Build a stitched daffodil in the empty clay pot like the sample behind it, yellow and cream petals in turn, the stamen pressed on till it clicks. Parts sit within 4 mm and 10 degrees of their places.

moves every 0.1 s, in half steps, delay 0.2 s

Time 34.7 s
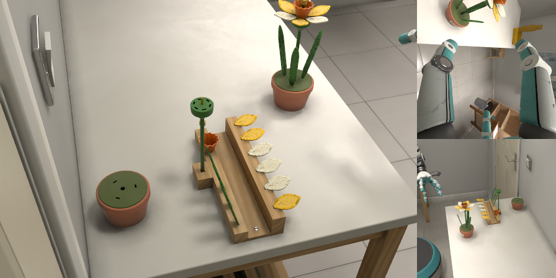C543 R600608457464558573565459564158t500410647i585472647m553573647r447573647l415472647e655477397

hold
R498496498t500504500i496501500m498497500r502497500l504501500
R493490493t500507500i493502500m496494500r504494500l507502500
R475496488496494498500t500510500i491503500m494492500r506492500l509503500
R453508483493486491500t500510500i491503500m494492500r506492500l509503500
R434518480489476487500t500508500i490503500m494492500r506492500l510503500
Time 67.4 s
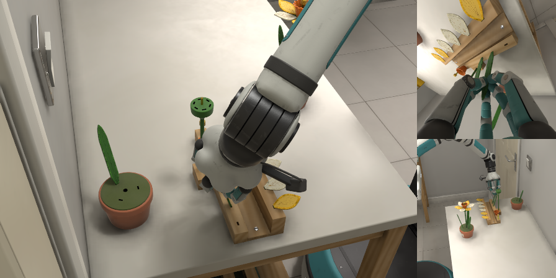C543 R501647388482586547403494475001t500492646i515496646m506505647r494507647l486496646e572527409

R500464504502498500500m489487488r511484487
R494460503502492500500t500511493l516505490
R472454499502474500500
R448454493504454498500t500507496i489504494m491492492r507489492l510503494
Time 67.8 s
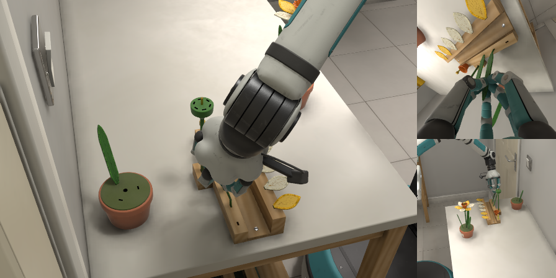C543 R500641388482586547404494473000t500493646i514496645m506505647r495508647l487497646e573522411

R435460490504446496500
R429466491504444496500r507488492
R423472491504442496500m491491492
R423476491502442496500t500508495i488504493m490490491r508487491l512504493
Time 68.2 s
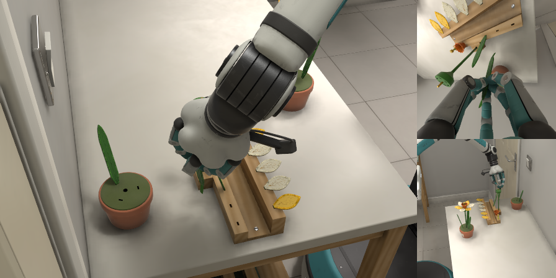C543 R490633386471586542415497447001t500492646i514497646m506505646r495508647l487496646e573520412

R423482491502444498500
R425486491502444498500t500509494i486504492m489488490r508485490l513505492
R429496491502446498500t500511493i484504490m488487488r509484488l515505491
R438502494502454498500i483505490m488486488l516505490
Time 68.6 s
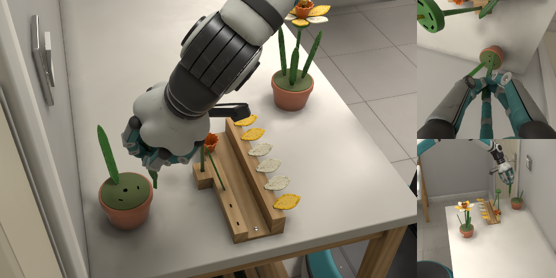C543 R470628382457586526450501414001t500492646i514497646m506505646r495508647l487496646e569522417

R466504499502472498500
Rt501509494i486504492m489489490r508486490l513505492
Rt501507496i489503494m491491492r506488492l510504494
hold
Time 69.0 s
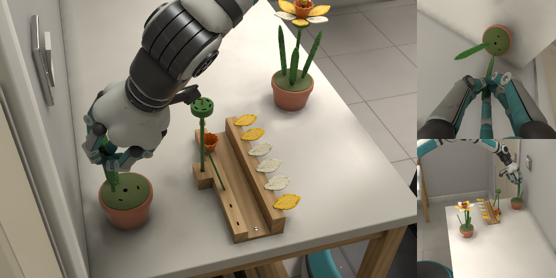C543 R459629381452587515475504403000t500492646i514497645m506505646r495507646l487496646e566525419

hold
hold
hold
R502502502500504498500
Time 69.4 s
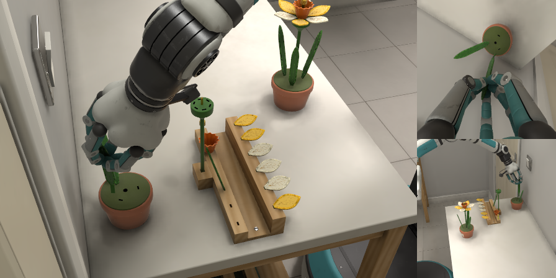C543 R460628381452587515475503403001t500492646i514497645m506505646r494507647l487496646e566525419

R502506502498508496500
R502512502499512492500m490490491r505488492
R502514504499514490500
R502516504501512494500
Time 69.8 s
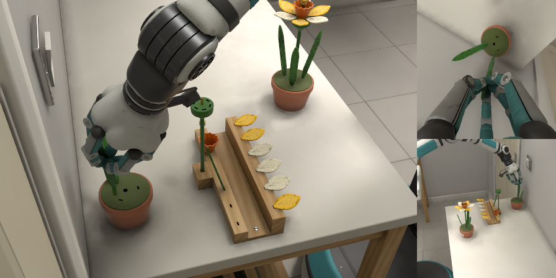C543 R460630381456588518470504405001t500492646i514497645m506505646r494507647l487496646e564529418

R502512504500506498500
R502510502
R502508502
R502504502
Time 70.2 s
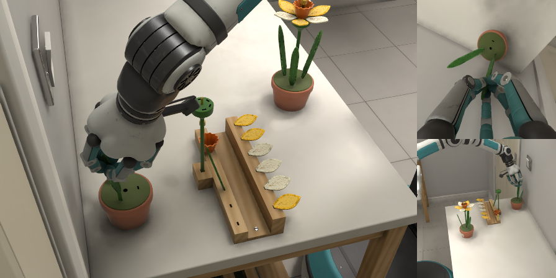C543 R460633381460589520465505406001t500492646i514497645m506505646r494507646l487496646e563533418

R502502502
Ri489502494m490489490r505488493l510505494
hold
hold
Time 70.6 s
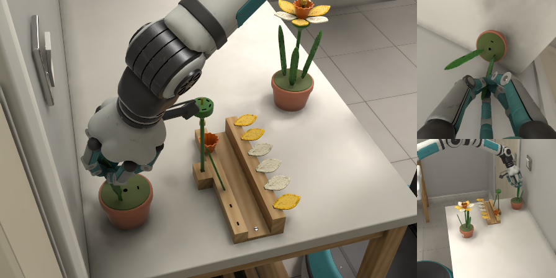C543 R460635381460589520465505406001t500492646i514497645m506505646r494507646l487496646e563534417

R502500504
R502502504
R502508502
R502510502
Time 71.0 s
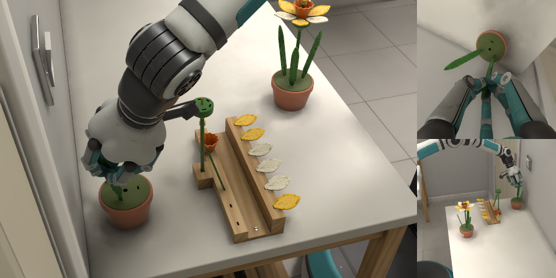C543 R460636381460589520465505406001t500492646i514496645m506505646r494508647l486496646e563534417

R502510502
R502506502r504488493
R502502502
hold
